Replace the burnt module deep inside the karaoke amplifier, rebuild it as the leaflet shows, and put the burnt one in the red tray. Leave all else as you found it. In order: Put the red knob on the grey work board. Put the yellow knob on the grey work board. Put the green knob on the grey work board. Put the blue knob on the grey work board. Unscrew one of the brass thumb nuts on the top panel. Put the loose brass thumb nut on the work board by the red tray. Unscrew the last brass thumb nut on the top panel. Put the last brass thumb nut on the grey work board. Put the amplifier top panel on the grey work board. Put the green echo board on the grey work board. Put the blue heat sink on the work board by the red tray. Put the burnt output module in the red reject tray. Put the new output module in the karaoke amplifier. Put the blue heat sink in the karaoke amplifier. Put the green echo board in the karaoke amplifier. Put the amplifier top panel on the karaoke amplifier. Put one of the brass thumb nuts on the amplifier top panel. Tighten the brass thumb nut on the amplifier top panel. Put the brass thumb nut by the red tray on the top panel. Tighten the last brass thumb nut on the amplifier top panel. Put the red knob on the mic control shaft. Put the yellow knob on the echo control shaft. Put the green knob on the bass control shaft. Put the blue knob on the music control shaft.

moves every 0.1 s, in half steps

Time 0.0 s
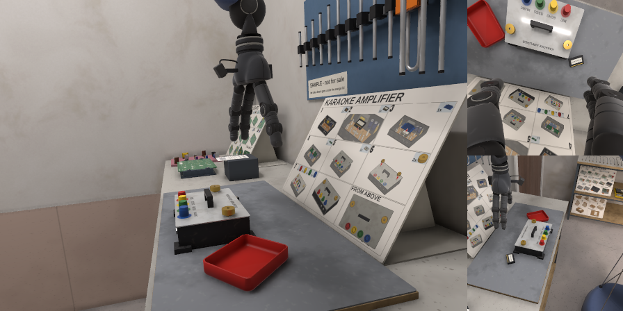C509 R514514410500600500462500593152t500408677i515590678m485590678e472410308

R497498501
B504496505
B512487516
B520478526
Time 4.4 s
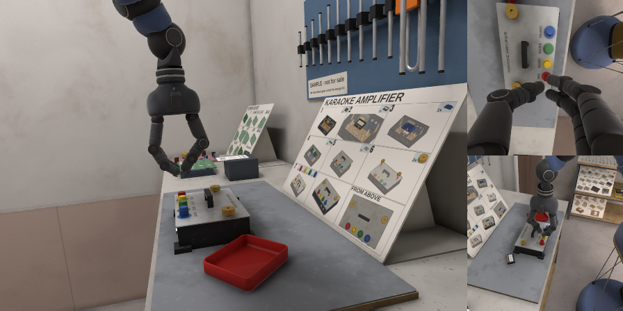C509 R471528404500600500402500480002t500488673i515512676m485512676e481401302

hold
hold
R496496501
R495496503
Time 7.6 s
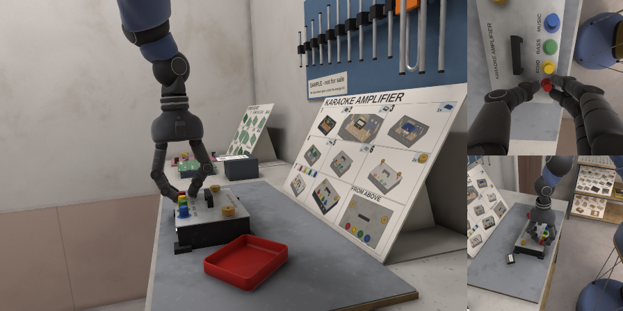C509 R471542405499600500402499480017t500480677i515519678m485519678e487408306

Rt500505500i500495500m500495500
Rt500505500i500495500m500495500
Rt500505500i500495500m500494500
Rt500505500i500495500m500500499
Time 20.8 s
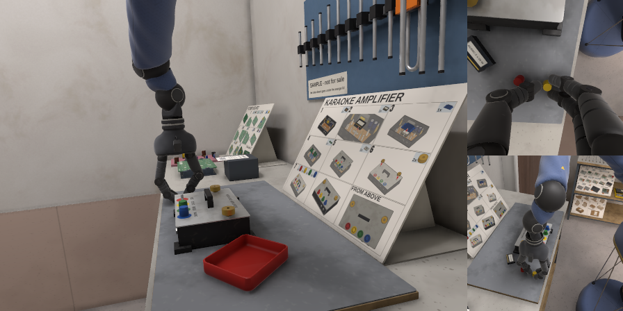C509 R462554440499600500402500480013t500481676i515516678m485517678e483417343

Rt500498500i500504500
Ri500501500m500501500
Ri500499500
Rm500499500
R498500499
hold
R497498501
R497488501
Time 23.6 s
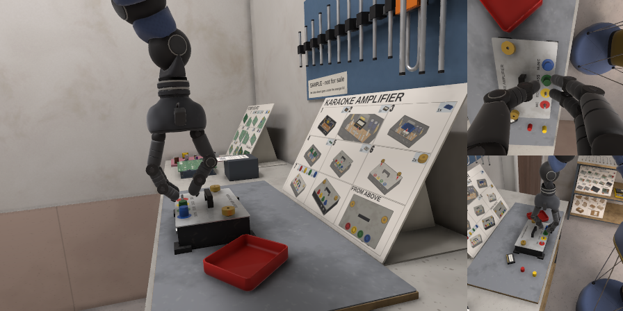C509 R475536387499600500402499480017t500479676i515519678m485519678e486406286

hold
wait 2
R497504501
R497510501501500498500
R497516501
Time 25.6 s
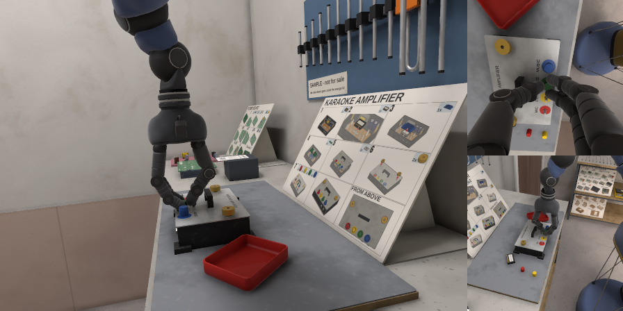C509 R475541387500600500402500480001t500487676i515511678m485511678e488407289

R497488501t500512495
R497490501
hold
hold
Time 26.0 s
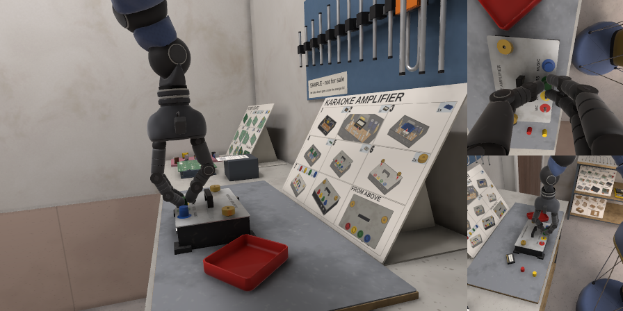C509 R475539387500600500402500480001t500487676i515511678m485511678e487407288

R497490501
R497482501t500510495i500490496m500490496
R496478505t500510496i500491496m500491497
R494476513t500509496
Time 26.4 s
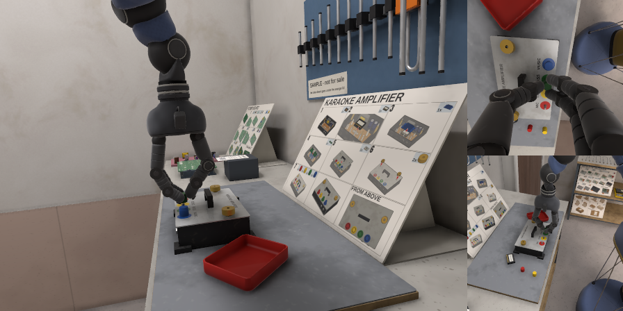C509 R475537388500600501402500480001t500487676i515511678m485511678e486406287

R487482534
R482490557i500492497m500492497e495494557
R475498578e494496580
R470504589e496504591
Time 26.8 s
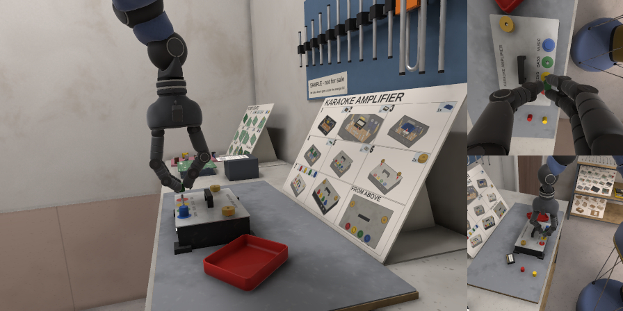C509 R471534400500600500402500480001t500487676i515511678m485510678e484404299

R470512595e499512596
R470518595e499518596
R473532586e503526591
R476544574e505532583
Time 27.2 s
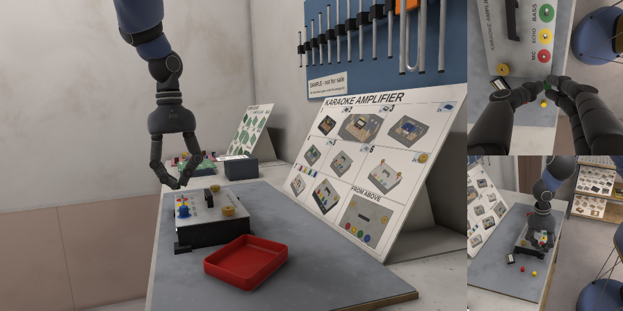C509 R466538418500600499402500480001t500487676i515511678m485510678e483406321

R484550551e511536564
R488550530e514536542
R494542513e516530522
R497528503
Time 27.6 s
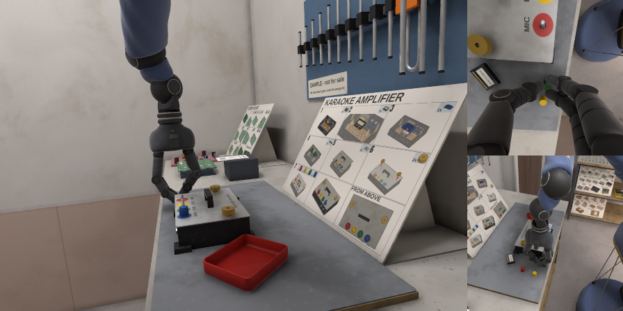C509 R463550428500600500402500480001t500487676i515511678m485510678e485413332

R498516499
R498510499
hold
R497500501
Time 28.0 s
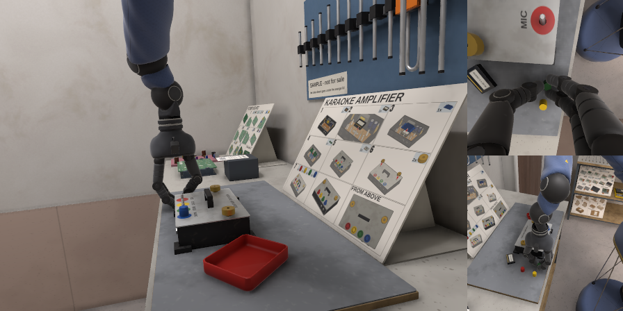C509 R463553428500600500402500480001t500487676i515511678m485510678e486415333

hold
hold
Rt500508497i500493497
Rt500505498i500496498m500496498
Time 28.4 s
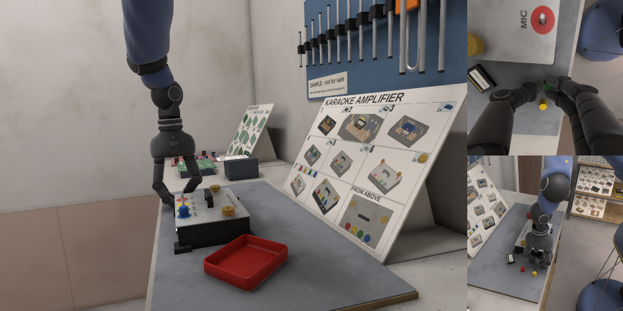C509 R463553428500600500402500480001t500487676i515511678m485510678e486415333

Rt500498499i500503499m500503499
Rt500493500i500507500m500508500
R498500499t500493501i500508500m500508500
Ri500507500m500508500
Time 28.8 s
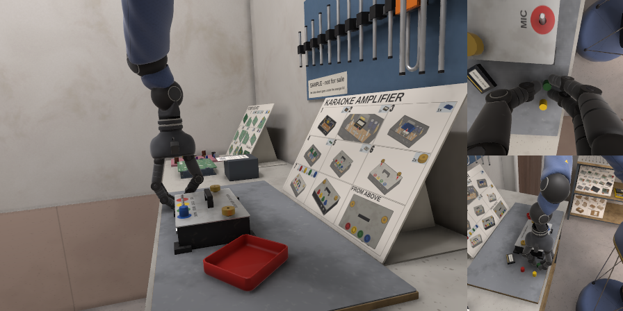C509 R463553428500600500402500480013t500481676i515517678m485517678e486415333

Ri500503500m500503500
hold
Rm500499500
R497498501
Ri500499500
R497500501
R497498501
R497488501
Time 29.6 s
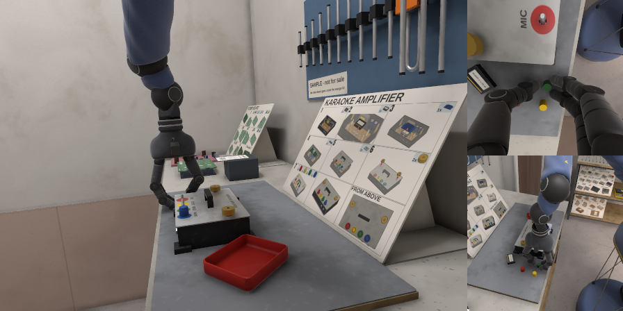C509 R463554428500600500402500480017t500479677i515519678m485519678e486415333

R498474499
R499456496
R502444488e486470470
R507438464e487466450
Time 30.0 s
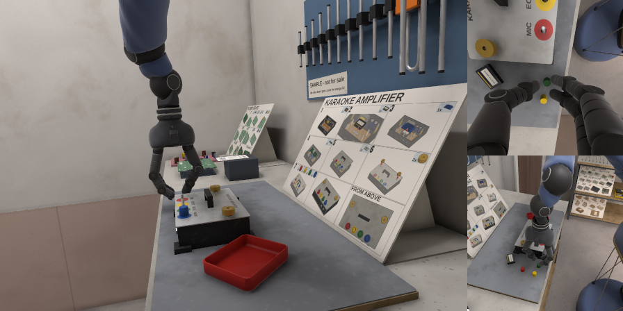C509 R464545427500600501402500480017t500479677i515519678m485519678e484410329

R514440442e494468425
R519452420e501476410
R523464409e505484403
R526476405e506492401
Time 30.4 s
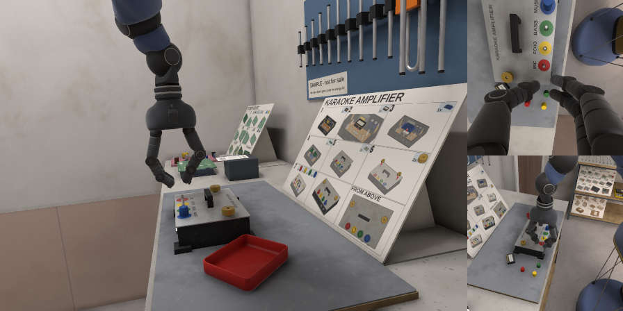C509 R468535410500600501402501480017t500479677i515519678m485519678e483404309

R526486403e505496403
R524490405e504500407
R522494410e503506411
R518500424e503508425
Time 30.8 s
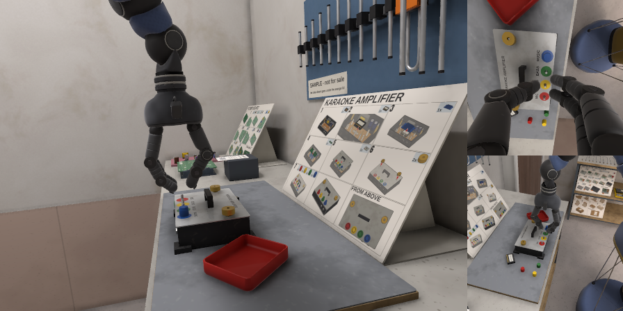C509 R474533389500600501402500480017t500479677i515519678m485519678e484404286

R515502440e501510444
R510506461
R503512478
R501510492
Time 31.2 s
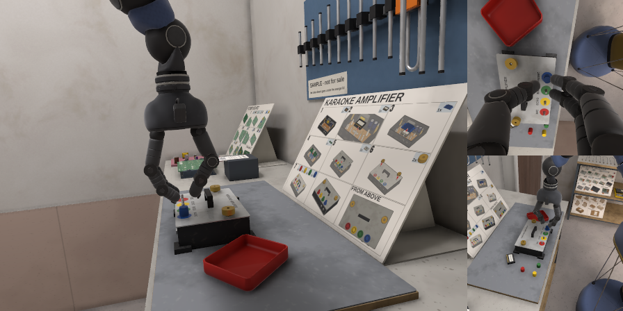C509 R476535379500600501402500480017t500479677i515519678m485519678e485406277

R498506499
hold
hold
hold
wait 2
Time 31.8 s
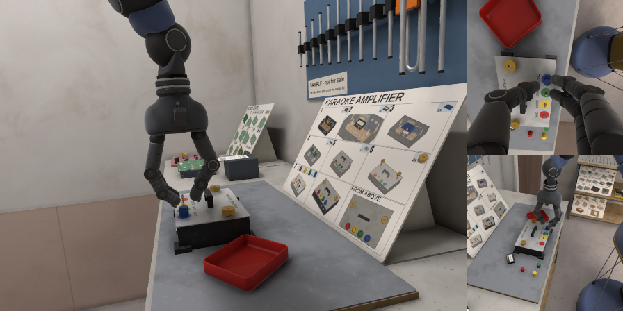C509 R477536379500600500402500480017t500479677i515519678m485519678e485406277

R498504499
R498510499
R498516499
R498518499t500505499i500497500m500497500
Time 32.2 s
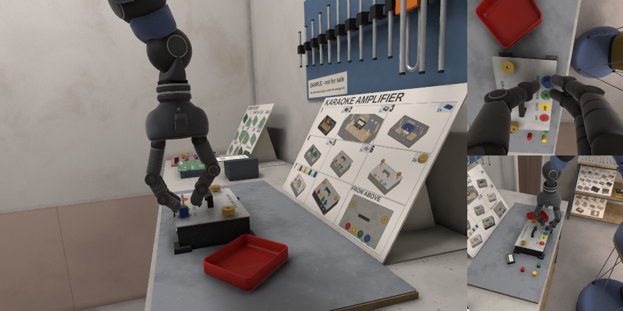C509 R477538378500600500402500480017t500479677i515519678m485519678e486407278

R497516501i500496500m500496500
R497512501t500505500i500496500m500496500
Rt500504500i500496500m500496500
Rt500504500i500496500m500496500
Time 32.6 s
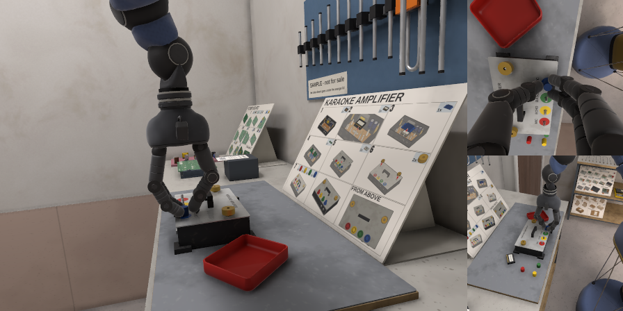C509 R477541378500600500402500480007t500485676i515514678m485515678e488409279

Rt500505500i500495500m500495500
Rt500499500i500495500m500495500
Rt500499500i500495500m500494500
Ri500494499m500493499
Rt500504498i500497498m500496498
Rt500510496i500493496m500493496
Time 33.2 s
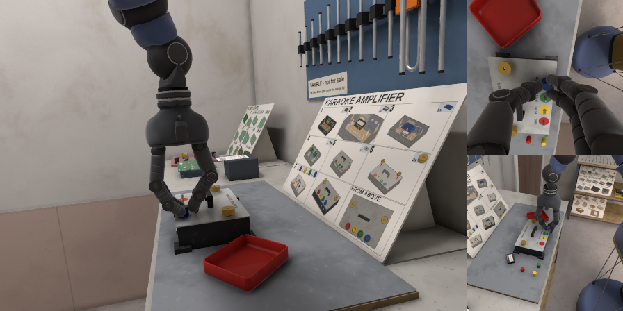C509 R476541378500600500402500480004t500485677i515511678m485512679e488409279

Rt500514494i500490495m500489495
Rt500514494i500489495m500488495
hold
Ri500490496
Rt500509497i500493498m500492497
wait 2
Rt500511495i500492496m500490496
R497496501t500512494i500490495m500489495
R497494501t500513494m500488495
R497490501t500509496i500494497m500491496
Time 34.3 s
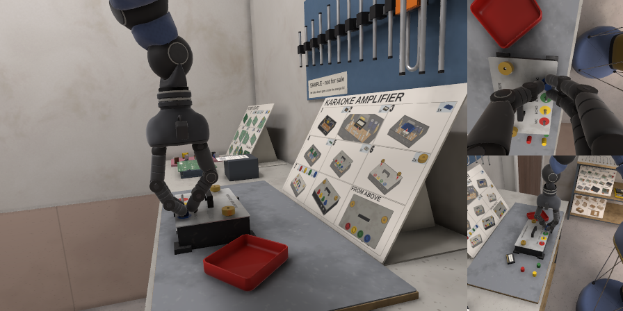C509 R477541378500600500402500480000t500488676i515509677m485512678e488409279

R497488501t500510495i500493497
R497490501t500511495i500492497m500489496
Rt500509496i500495498m500491497
hold
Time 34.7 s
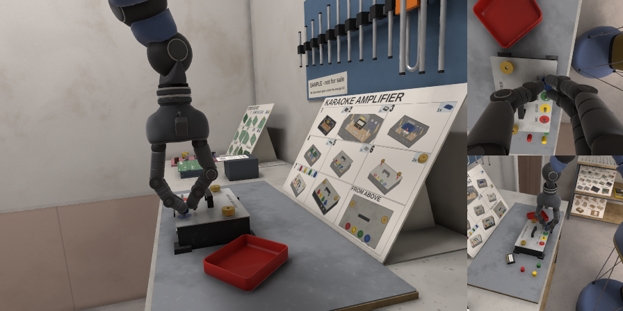C509 R477540378500600500402500480000t500488676i515509677m485513679e487408278

hold
R498490499t500508497m500492497e494494498
R497482501t500507497
R497474503i500496499
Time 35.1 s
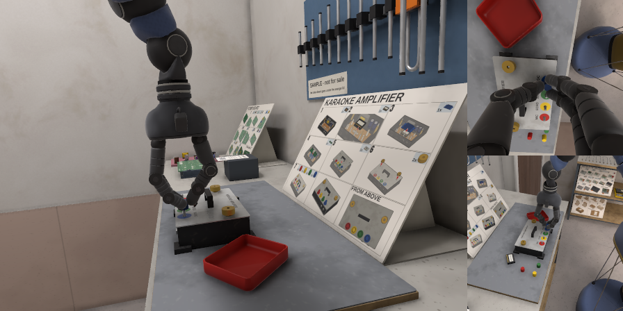C509 R477537379500600500402500480001t500487676i515509677m485513679e486407278

R497470510t500507497m500493497
R499472531
R500476554
R499486577t500506497e498492573
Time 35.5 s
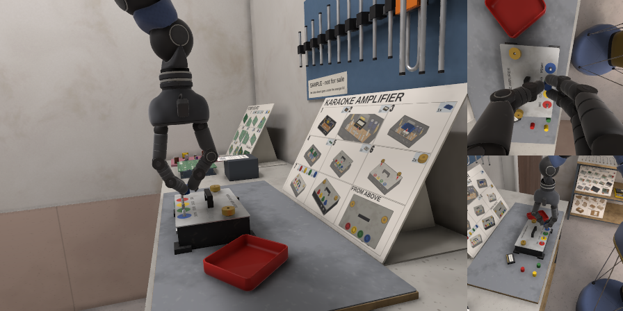C509 R477532387500600500402500480001t500487676i515509677m485513679e485404283

R500496592e499496590
R500504601e503506595
R500508601e505512596
R500516599t500509497i500495498m500492497e505518596
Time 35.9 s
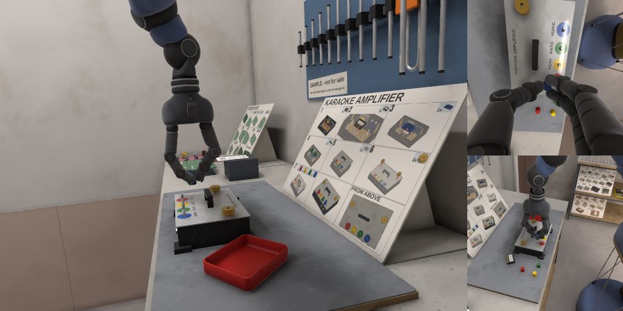C509 R478534409500600499402500480001t500487676i515509677m485512678e484404305

R499526596t500510496i500494497e506524594
R499540588
R500550573i500494498m500491497
R499556548
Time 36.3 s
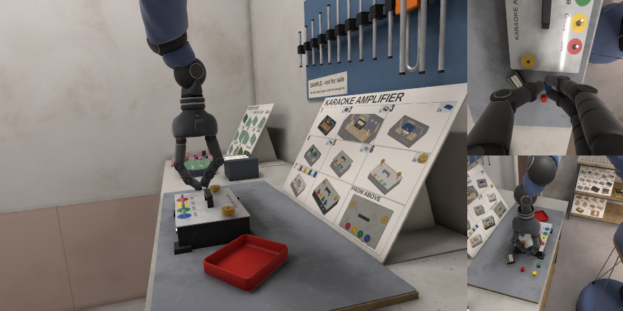C509 R478544427500600499402500480001t500487676i515509677m485512679e485410325

R498554527
R496540511
R497528503t500508497i500496498m500493497e509516511
R498516499t500507497
